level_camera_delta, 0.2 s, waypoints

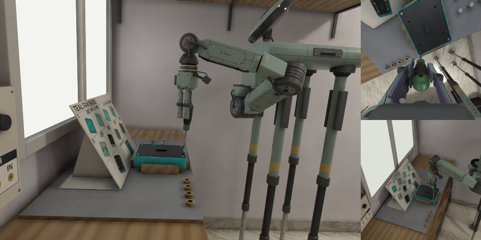R 27 139 884, -1 100 0, 40 0 92, 31. Base. Camera 1144, 1 19 98, 100 -6 0

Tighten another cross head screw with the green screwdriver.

R501503500500545500492 B500500500
